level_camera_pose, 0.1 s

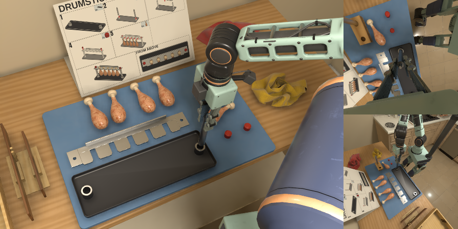R 143 852 571, 0 100 0, 42 0 -91, 19. Base. Camera 1037, 5 82 57, 100 -6 0
R536713393500600500542500409019 B500500500

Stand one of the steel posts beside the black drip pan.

R535714393500600500542500409000
